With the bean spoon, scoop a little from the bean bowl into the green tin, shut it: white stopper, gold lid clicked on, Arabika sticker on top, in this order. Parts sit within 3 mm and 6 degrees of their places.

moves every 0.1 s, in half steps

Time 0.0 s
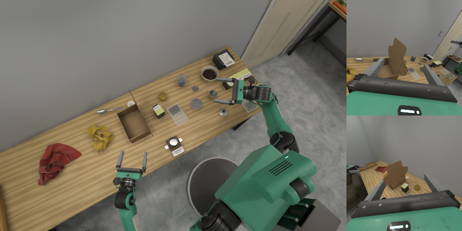C570 R553704358403517518518496598110e653770377 L450726285508512599599487494110e472763152

R502498498 L502498498
B500503498
B502510492
B504519484
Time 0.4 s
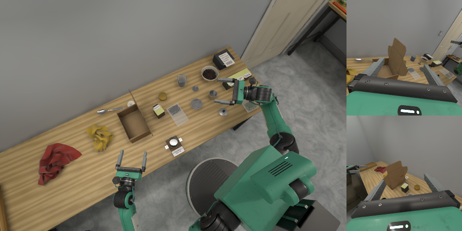C570 R553704358403516520519496598110e652770376 L449726286509512599599487492110e470763153

B506529476
B507539470
R498498496 B509547463
B511553457
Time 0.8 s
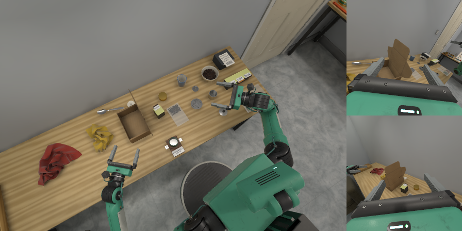C570 R550704352406516529529496596110e651770363 L439726291519512597598487482110e449763156

B512558453
B513563450
B515566447
B515567445
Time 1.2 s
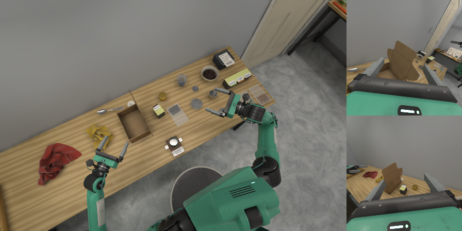C570 R544704345411517543543496590110e646770340 L425726301534512593594487468110e416763166

B515567446
B514565447
B513562450
B512557453
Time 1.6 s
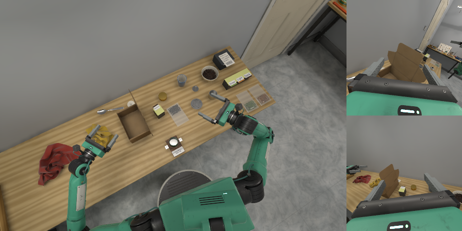C570 R538704340418517555555496583110e637770317 L414726313547512588588487455110e382763183

B511552458
B509545464
B507536471
B505527478
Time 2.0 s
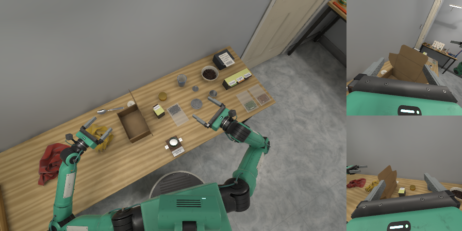C570 R532704336425517564564496577110e629770303 L406726323556512582583487445110e360763197

B503518485
B502509493
hold
hold
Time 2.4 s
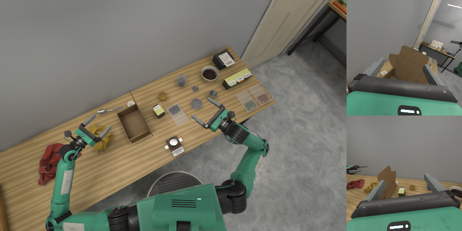C570 R532704335427517566566496575110e627770299 L405726325558512580581487443110e355763201

hold
hold
hold
hold
hold
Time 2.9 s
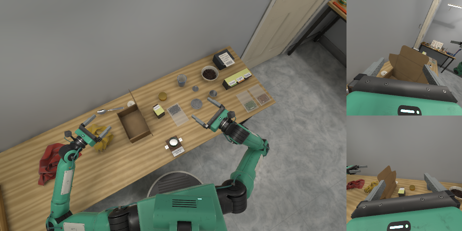C570 R531704335427517566566496575110e627770299 L405726325558512580581487443110e355763201

L497516514494506508460
L491538532485512515460
L482562553477518525460
L477580567471522533460
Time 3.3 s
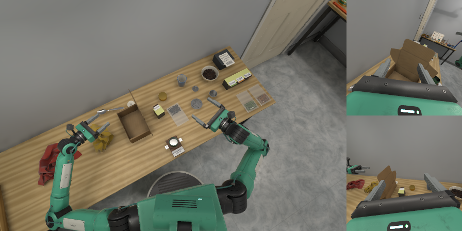C570 R532704335427517566566496575110e627770299 L403734332562526574578489438068e354761210

L473590573468526539461
L471592575470528541500
L471592575472528543500
L471592575474528545500
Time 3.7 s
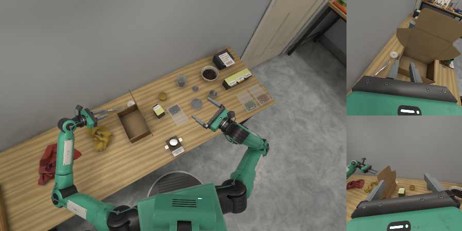C570 R531704335427517566566496575110e627770299 L397755349563559551565495425029e358759235

L471594573476526545500
L471594571478526543500
L473594565480524539500
L479590559484522535500
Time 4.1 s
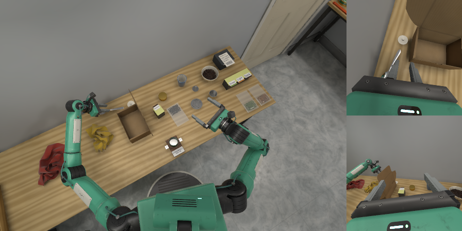C570 R532704335427517566566496575110e627770299 L390775364549583526550498413029e367754260

L488576542491514526500
L497556522497508516500
L500530508
L500512502500500502500
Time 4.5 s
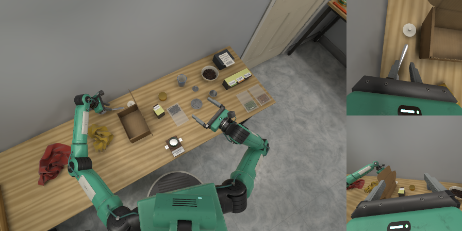C570 R532704335427517566566496575110e627770299 L389788370540590519542500409029e373753268

hold
hold
hold
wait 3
L500496496
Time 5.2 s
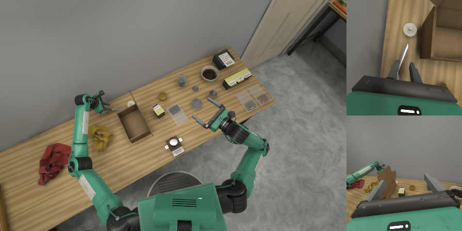C570 R532704335427517566566496575110e627770299 L389788371540590519543500410029e374753268

hold
hold
hold
L510516502
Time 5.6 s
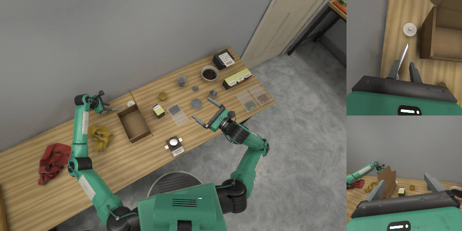C570 R532704335427517566566496575110e627770299 L389788371540590519543500410029e374753268

L520536509500502500500
L523548513
L523546513500502500500
L520540509
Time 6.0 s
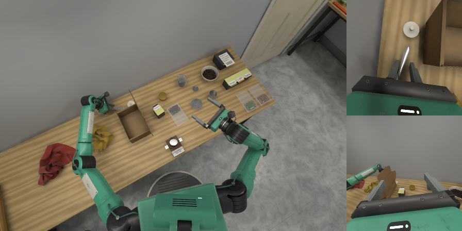C570 R532704335427517566566496575110e627770299 L394798374540590518542499409029e377756270

L518534507502502500500
L512528505
L510522502
L506512500
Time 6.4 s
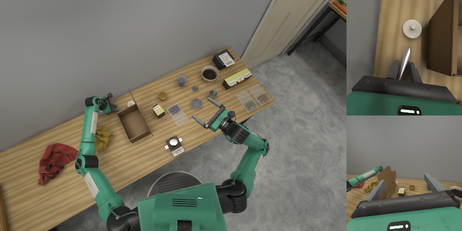C570 R532704335427517566566496575110e627770299 L396804375540590518541500409029e380759271

L504504500
hold
hold
hold
L504504500500500500470
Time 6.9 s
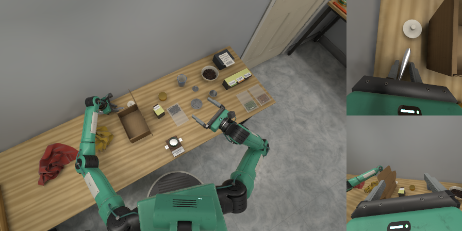C570 R532704335427517566566496575110e627770299 L396804375540590518541500409029e380759272

hold
hold
hold
L498494496
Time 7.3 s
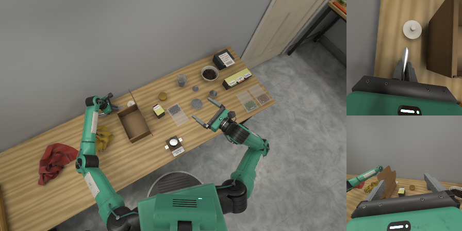C570 R532704335427517566566496575110e627770299 L396804375540590518541500409013e380759272

L494472492e496496498
L491440486e488488493
L489414477
L491398470
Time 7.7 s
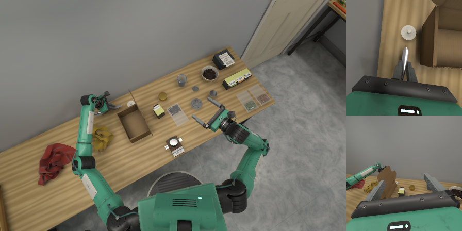C570 R532704335427517566566496575110e627770299 L394791372540590518541500409013e377756270

L498392464
L504392460
L510392456
L516394451
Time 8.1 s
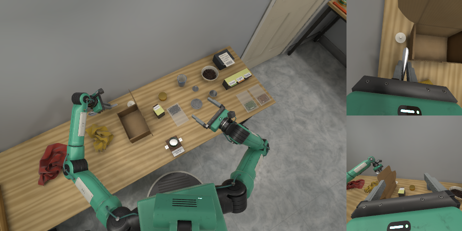C570 R532704335427517566566496575110e627770299 L396768363540590518541501409013e370749265

L520396447
L525400443
L529402441
L533406437e479458485
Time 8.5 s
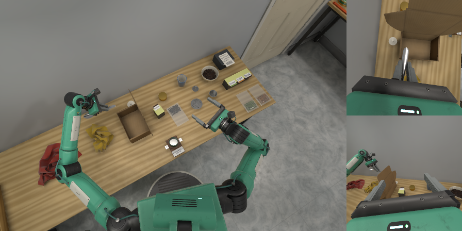C570 R532704335427517566566496575110e627770299 L401747351540590518541501409013e365743261

L535410436e473446477
L537412432e473444473
L537414428e477442475
L535418432498500500500e481442477
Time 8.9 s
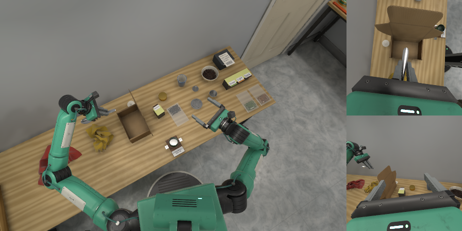C570 R532704335427517566566496575110e627770299 L408730338540590518541501409013e359731255

L531424437
L524438449
L516452463e493466488
Re500500496 L507470478e493468486
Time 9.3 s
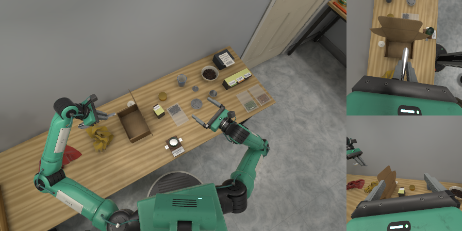C570 R532704335427517566566496575110e627770299 L413716327540590518541500409013e356722251

L503486488
hold
hold
hold
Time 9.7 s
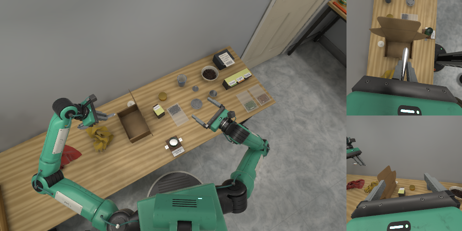C570 R532704335427517566566496575110e627770299 L413715327540590518541500409013e356720250

B500498500
B501494500
B503488500
B504481500
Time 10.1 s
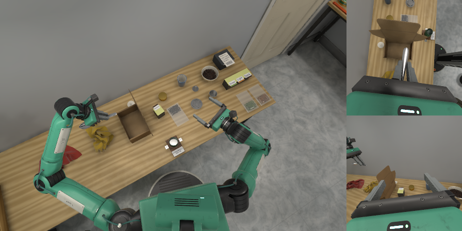C570 R534704336427517566566496575110e629770300 L416715328540590518541500409013e358720251

B505474500
B506467500
B507461500
B508456500
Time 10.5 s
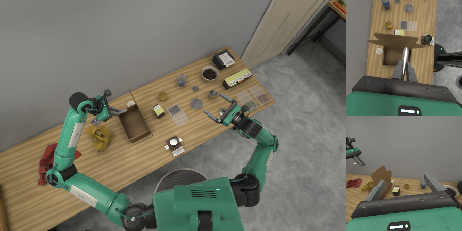C570 R549704342427517566566496575110e642770305 L430715334540590518541500409013e371720257

B509451500
B510447500
B511442500
B512439500
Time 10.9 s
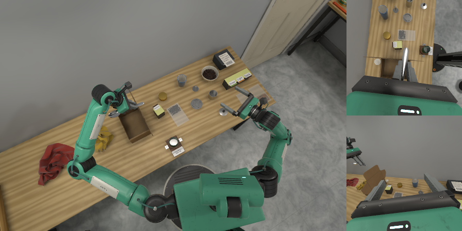C570 R571704352427517566566496575110e663770315 L452715344540590518541500409013e392720266

B512435500
B512432500
B513430500
B514429500
